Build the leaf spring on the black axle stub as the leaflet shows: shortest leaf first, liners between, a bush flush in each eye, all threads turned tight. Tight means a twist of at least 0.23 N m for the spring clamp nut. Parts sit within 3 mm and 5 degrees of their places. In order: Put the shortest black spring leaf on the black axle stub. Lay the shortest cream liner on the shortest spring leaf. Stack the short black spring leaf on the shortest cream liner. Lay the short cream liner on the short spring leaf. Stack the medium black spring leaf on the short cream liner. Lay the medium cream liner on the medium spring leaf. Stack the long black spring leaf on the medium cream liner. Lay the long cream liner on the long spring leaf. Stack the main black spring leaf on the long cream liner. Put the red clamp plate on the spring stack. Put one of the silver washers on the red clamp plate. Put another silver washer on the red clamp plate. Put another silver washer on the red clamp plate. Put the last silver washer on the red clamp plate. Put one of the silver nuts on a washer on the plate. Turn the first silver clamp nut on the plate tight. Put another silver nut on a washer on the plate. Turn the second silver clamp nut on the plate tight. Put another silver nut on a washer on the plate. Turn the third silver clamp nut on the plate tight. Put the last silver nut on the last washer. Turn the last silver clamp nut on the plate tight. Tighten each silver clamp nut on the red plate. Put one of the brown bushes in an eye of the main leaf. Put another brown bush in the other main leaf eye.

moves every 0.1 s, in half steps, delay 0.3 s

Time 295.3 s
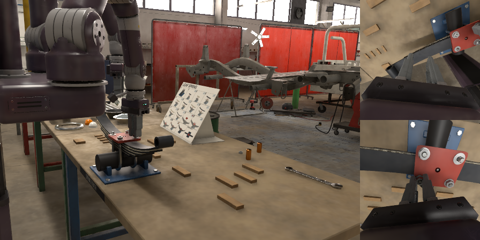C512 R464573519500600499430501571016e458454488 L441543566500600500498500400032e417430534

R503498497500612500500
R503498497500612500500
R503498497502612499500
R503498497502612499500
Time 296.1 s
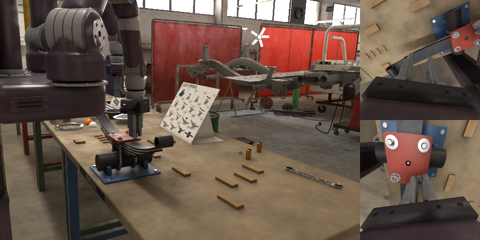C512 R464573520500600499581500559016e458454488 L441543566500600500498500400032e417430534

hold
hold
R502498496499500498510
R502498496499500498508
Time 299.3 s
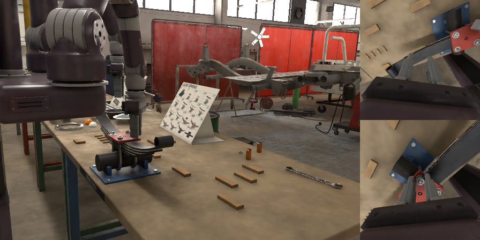C512 R464573519500600499495499400024e458454488 L441543567500600500498500400032e417430534

R499498498501412502500
R500498497502454499500
hold
hold
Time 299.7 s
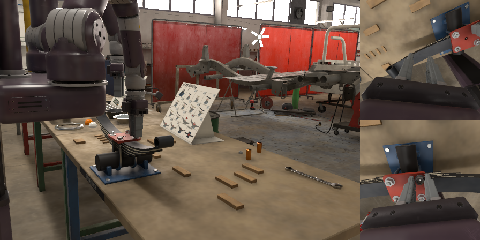C512 R464573519500600499567499426024e458454488 L441543567500600500498500400032e417430534

R499498498500502500476
hold
hold
hold
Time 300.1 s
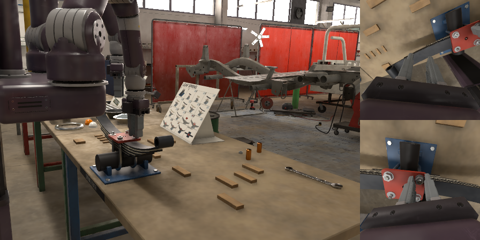C512 R464573519501600499575499434017e457454488 L441543567500600500498500400032e417430534

R500498497500524500500
R500498497500566500500
R500498497500598500500
R500498497500610500500
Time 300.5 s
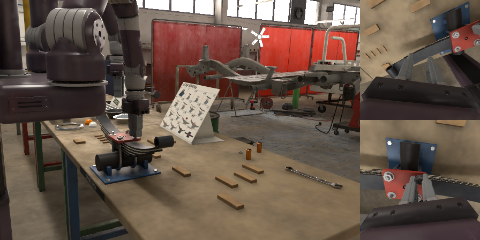C512 R464573519500600499571499430016e457454488 L441543566500600500498500400032e417430534

R500498497500612500500
R500498497502612499500
R500498497502612499500
R500498497500612500500
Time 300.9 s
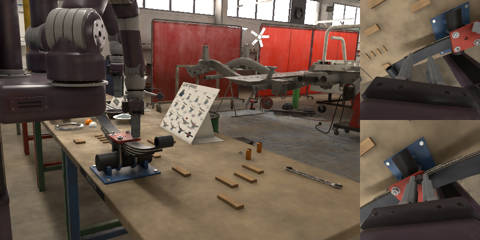C512 R464573519500600499515499401016e458454488 L441543566500600500498500400032e417430534

R500498497500612500500
R500498497500612500500
R500498497500612500500
R500498497500614500500
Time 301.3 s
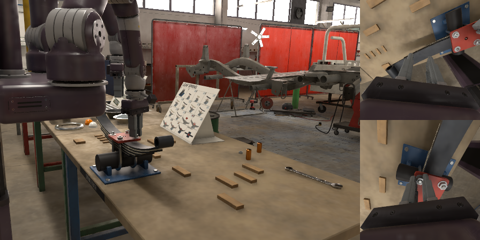C512 R464573519500600499439500421016e458454488 L441543566500600500498500400032e417430534

R502498499502612499500
R502498499502612499500
R502500499500612500500
R502500499500612500500
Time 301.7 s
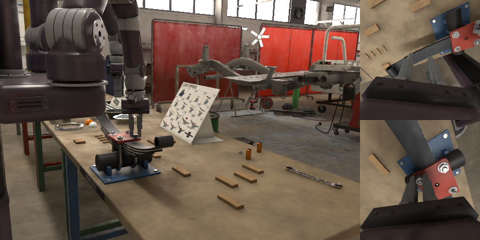C512 R464574519500600499400500500016e458454488 L441543566500600500498500400032e417430534

R502500499502612499500
R502500499502612499500
R502500499500612500500
R503500497500612500500
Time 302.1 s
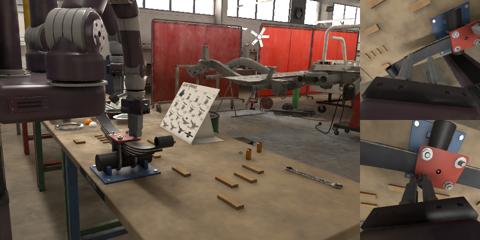C512 R464574519500600499431501572016e458454488 L441543566500600500498500400032e417430534

R503500497500612500500
R503500497502612499500
R503500497502612499500
R503500497500612500500
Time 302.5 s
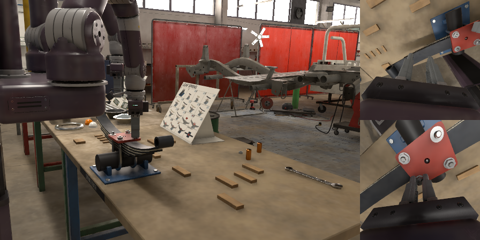C512 R464574519500600499503501600016e458454488 L441543566500600500498500400032e417430534

R502500496500612500500
R502500496499612498500
R502498496499586498500
R502498496499546498500
